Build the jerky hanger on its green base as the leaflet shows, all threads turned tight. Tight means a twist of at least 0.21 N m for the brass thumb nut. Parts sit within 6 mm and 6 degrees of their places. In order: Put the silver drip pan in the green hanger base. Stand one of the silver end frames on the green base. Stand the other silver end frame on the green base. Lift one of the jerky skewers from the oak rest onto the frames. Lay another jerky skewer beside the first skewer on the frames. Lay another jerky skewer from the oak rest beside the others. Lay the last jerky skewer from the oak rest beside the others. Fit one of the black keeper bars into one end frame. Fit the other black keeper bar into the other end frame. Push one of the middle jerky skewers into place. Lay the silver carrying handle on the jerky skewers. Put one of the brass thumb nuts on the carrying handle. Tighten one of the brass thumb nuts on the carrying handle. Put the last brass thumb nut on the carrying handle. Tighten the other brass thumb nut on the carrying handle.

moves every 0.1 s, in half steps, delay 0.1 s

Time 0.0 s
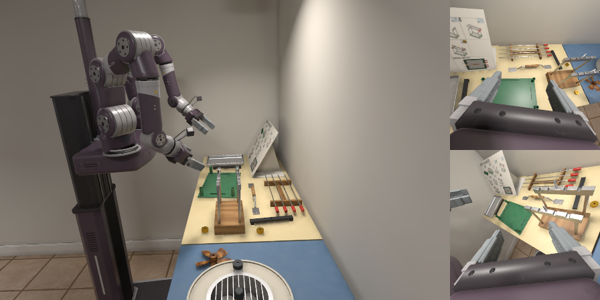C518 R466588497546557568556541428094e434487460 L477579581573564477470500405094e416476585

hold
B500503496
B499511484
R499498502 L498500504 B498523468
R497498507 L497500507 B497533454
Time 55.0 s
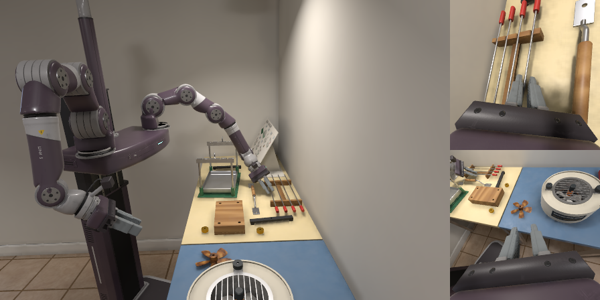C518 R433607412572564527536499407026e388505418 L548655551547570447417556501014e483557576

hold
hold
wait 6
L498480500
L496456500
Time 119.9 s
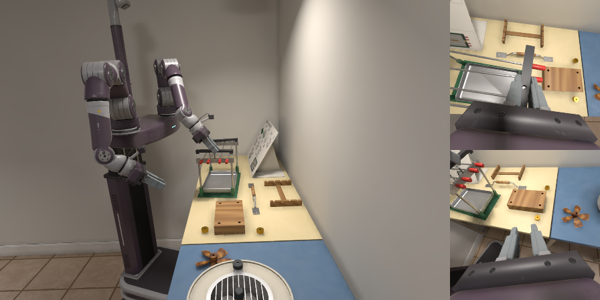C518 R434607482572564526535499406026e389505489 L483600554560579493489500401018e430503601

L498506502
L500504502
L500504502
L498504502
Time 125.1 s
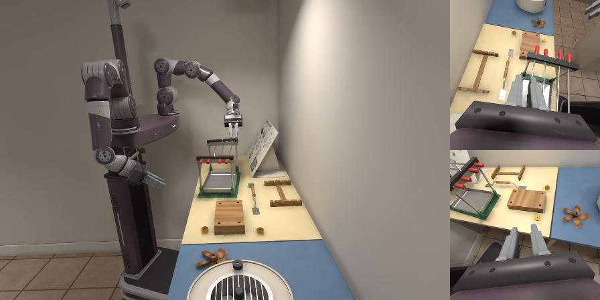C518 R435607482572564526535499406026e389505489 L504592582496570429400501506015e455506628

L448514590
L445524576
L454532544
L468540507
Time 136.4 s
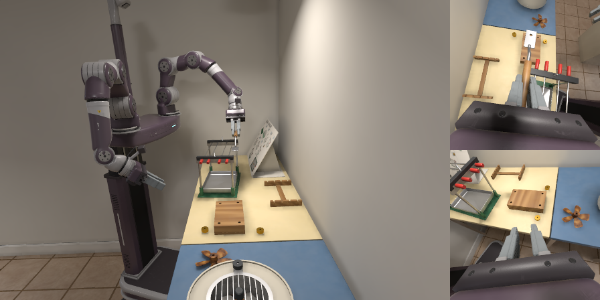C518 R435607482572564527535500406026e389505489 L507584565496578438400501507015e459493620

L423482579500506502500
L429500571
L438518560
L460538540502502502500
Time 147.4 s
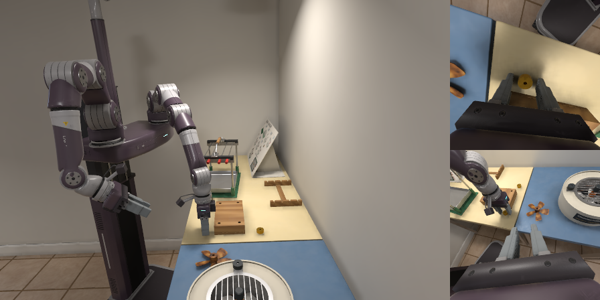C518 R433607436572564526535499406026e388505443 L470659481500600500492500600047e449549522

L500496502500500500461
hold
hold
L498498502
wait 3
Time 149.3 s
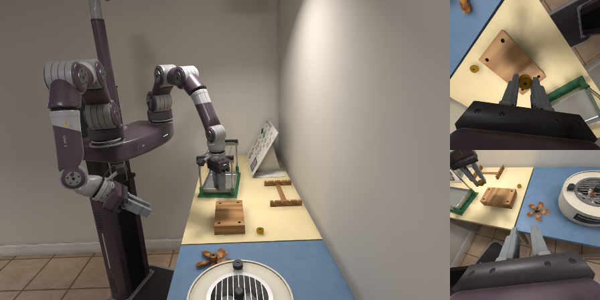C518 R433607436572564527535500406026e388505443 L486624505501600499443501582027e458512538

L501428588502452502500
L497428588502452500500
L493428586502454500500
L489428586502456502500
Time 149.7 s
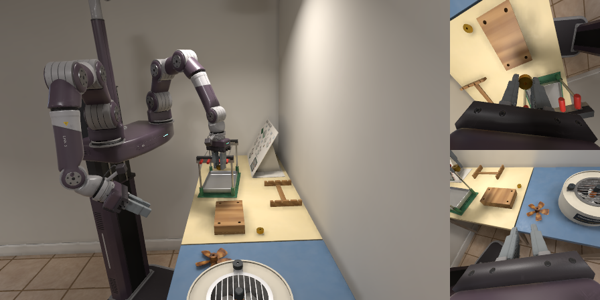C518 R433607436572564527535500406026e388505443 L487607525501600499415501553027e456496551

L487428587502458502500
L483432589502460502500
L479444587502466502500
L479464581502472500500
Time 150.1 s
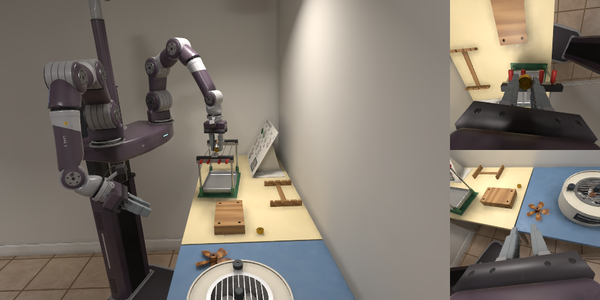C518 R433607436572564527535500406026e388505443 L484593543500600499403501526027e448483566

L482498563504478500500
L487526538502484502500
L495534518
L498526506
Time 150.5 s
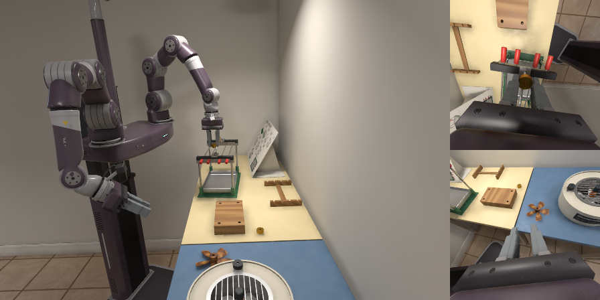C518 R433607436572564526535499406026e388505443 L481593554500600500401500512027e445479572

L500512502
hold
hold
hold
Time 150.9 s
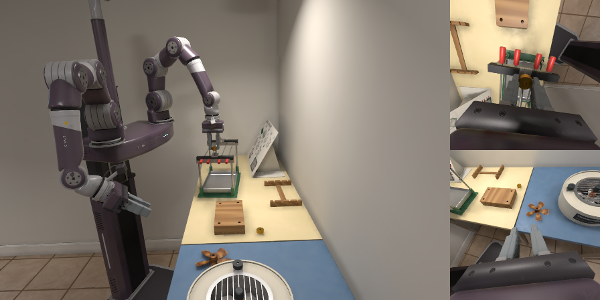C518 R433607436572564526535499406026e388505443 L481596554500600500401500512027e447481572

hold
L498500504
L498504504500500498500
L498508506
L498508508
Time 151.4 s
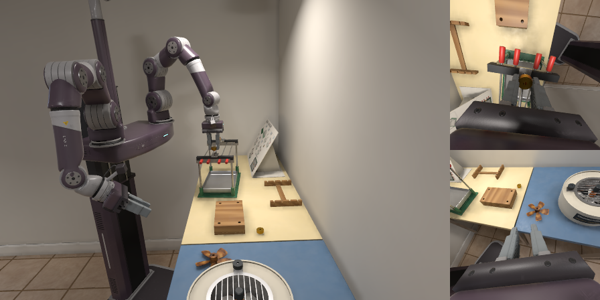C518 R433607436572564526535499406026e388505443 L481597555500600500401500512027e447481572

L498508506
L498506504
L500506502
L500506502500500498500
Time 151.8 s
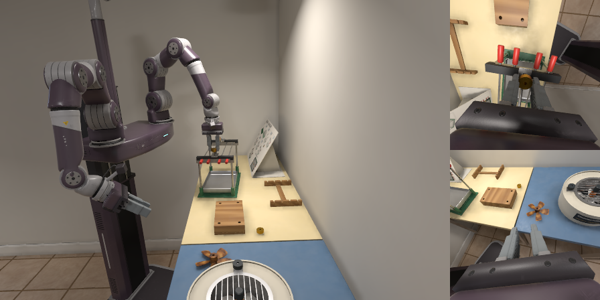C518 R433607436572564526535499406026e388505443 L481599555500600501401500512027e448482571

L498506502
L498504504
L498504504
L498504502
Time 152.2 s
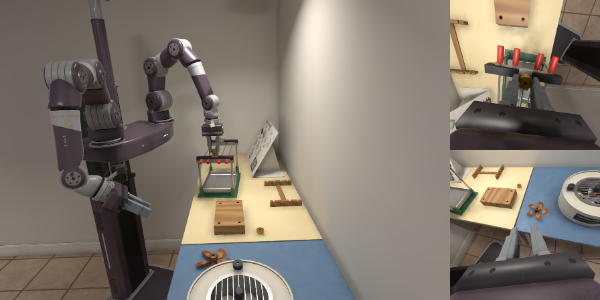C518 R433607436572564526535499406026e388505443 L481600555501600501401501512027e449483571

L498506502
L498508502
L498508502
L498506502
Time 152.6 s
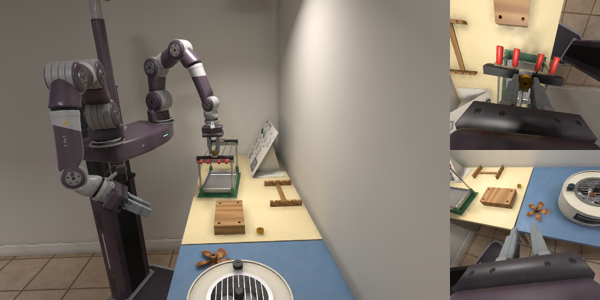C518 R433607436572564526535499406026e388505443 L481602555501600501401501512027e450484571

L498506504
hold
L500498502
L498498502
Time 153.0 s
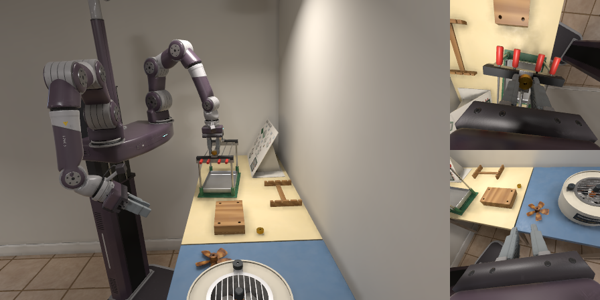C518 R433607436572564526535499406026e388505443 L481602555501600501401501512027e450484570

hold
hold
hold
hold
L498498504500544500500
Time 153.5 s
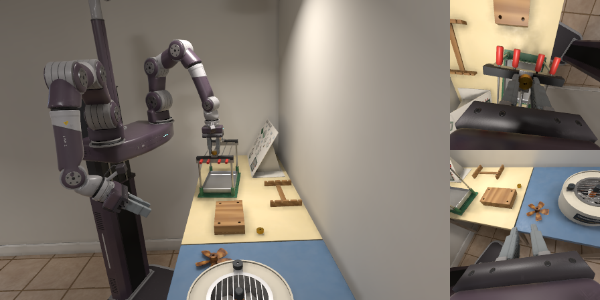C518 R433607436572564526535499406026e388505443 L481602555501600501401501512027e450484570

L498500504502590502500
L498500504502606502500
L498498502502606502500
L496498504502608502500
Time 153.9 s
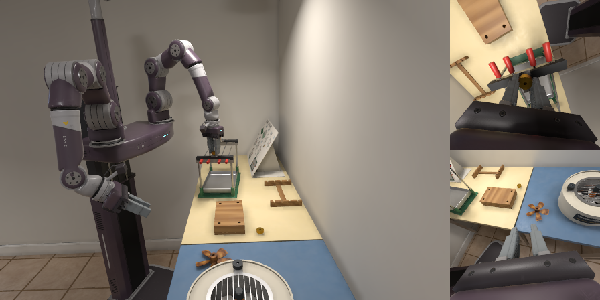C518 R433607436572564526535499406026e388505443 L481602555502600501426501568027e450484570

L496500504502608502500
L496500504502608502500
L496500504502610502500
L496500504502608502500
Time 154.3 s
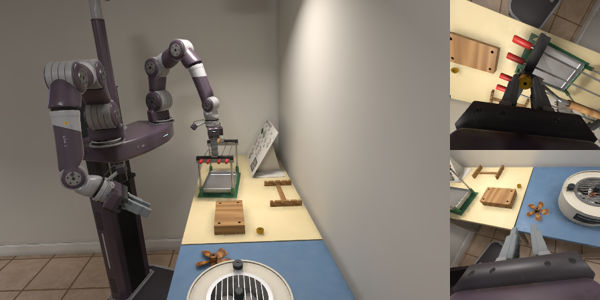C518 R433607436572564526535499406026e388505443 L481602555502600500498500600027e450484570

L496500506504606502500
L496500506504608502500
L496500506504608502500
L496500504502608500500
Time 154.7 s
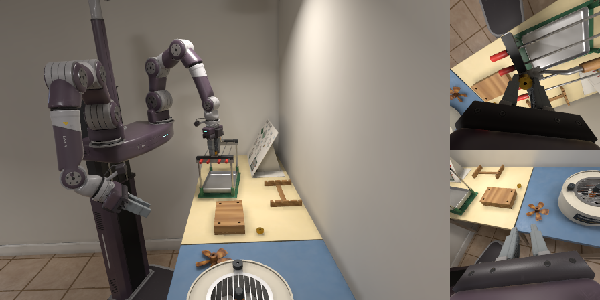C518 R433607436572564526535499406026e388505443 L481602555501600500571499570027e451484570

L496500504502608500500
L496500504502608500500
L498498504502608500500
L498498504502608500500
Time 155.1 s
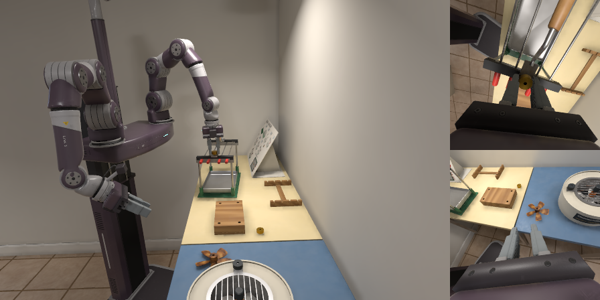C518 R433607436572564526535499406026e388505443 L481602555502600500600498497027e451483570

L498498504502608500500
L498498504502608502500
L498500504502608502500
L500500504500608502500
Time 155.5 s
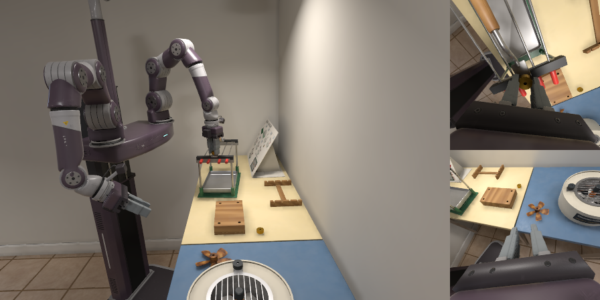C518 R433607436572564526535499406026e388505443 L481602555502600500574499433027e451483570

L500500504500608502500
L500500504502608500500
L500500504502600500500
L500500504502564500500
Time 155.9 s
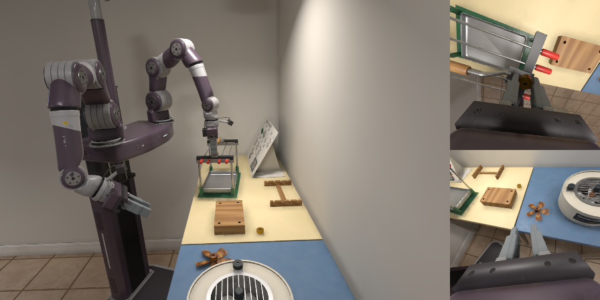C518 R433607436572564526535499406026e388505443 L480602555501600500493500400027e452483570

hold
hold
hold
L500500504502500500510
L500500504502500500507
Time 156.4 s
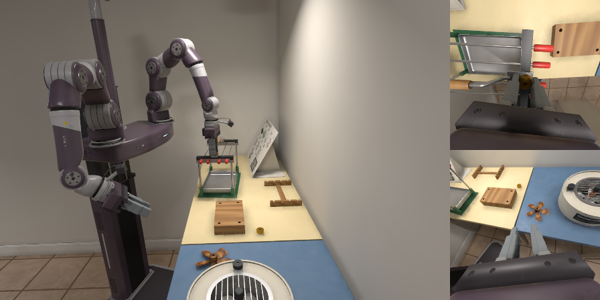C518 R433607436572564526535499406026e388505443 L480602555501600500475500403027e452483570

hold
L500498502500500500500
L500498502500476500500
L498498502500434500500
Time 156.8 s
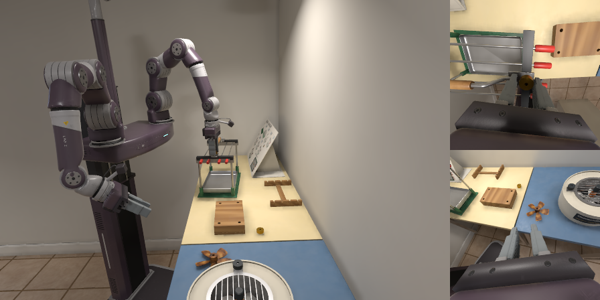C518 R433607436572564526535499406026e388505443 L481603555501600500474501403034e452483569

L498498502498408498500
L500498502498398498500
L500498502498396500500
Re500500498 L498498502500396500500e494504502
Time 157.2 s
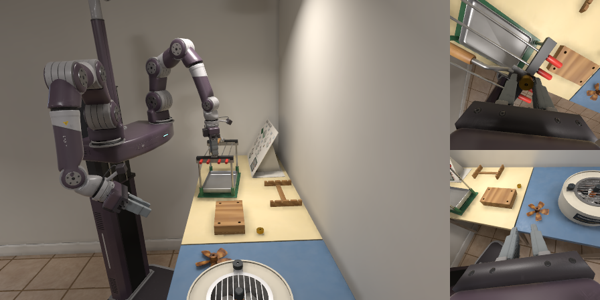C518 R433607436572564526535499406026e388505443 L481602555501600500534500406034e452483570

L498498504500396500500
L500498502500396498500
L500498502498396498500
L500500502498396498500
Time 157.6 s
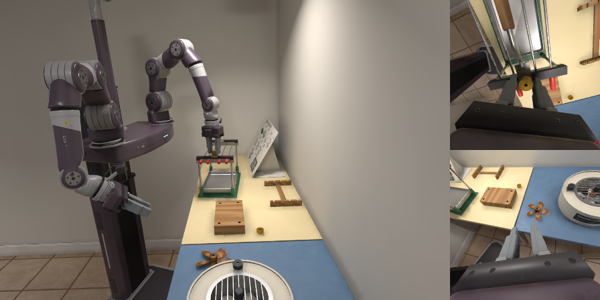C518 R433607436572564526535499406026e388505443 L481602555501600501590499457034e451483570

L500500502500396500500
L498500502500396500500
L498498502498396500500
L498498504498396498500
